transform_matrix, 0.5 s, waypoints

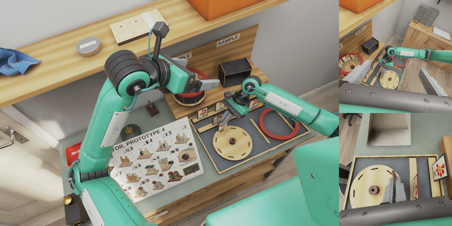R 535 -125 107, -12 60 -79, 98 20 1, 3. L 471 24 554, 20 -81 -56, -95 -30 9, 110. Base. Camera 112 181 958, 56 -10 -82, -35 -93 -13
right matrix: -0.164 0.979 -0.121 0.535 0.770 0.204 0.604 -0.125 0.616 0.005 -0.788 0.107; gripper: 0.003
left matrix: 0.242 -0.948 0.205 0.471 -0.509 -0.304 -0.805 0.024 0.826 0.091 -0.556 0.554; gripper: 0.110
base: 0.000 0.000 0.000

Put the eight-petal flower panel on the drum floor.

right matrix: -0.164 0.979 -0.121 0.536 0.770 0.204 0.605 -0.123 0.617 0.006 -0.787 0.093; gripper: 0.000
left matrix: 0.241 -0.948 0.205 0.472 -0.509 -0.304 -0.805 0.023 0.826 0.090 -0.556 0.554
